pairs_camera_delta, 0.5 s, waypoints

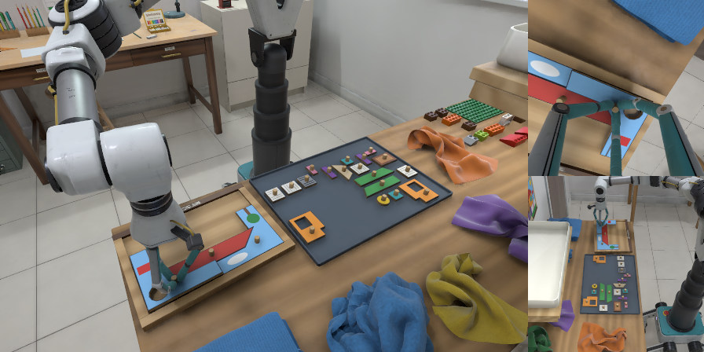R -173 197 594, -3 77 64, -90 26 -35, 6, tips 0 -11 198, 8 4 199, -8 5 199. Base. Camera 1288, -1 -77 -64

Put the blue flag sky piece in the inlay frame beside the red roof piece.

position x=+0 y=+7 z=+3 rotation rx=+0.1 ry=-0.4 rz=-0.3 grip=-3 thumb thumb_x=+0 thumb_y=+12 thumb_z=-4 index index_x=-18 index_y=-10 index_z=-8 middle middle_x=+17 middle_y=-11 middle_z=-7 | base forward=+0 left=+0 turn_left=+0.0
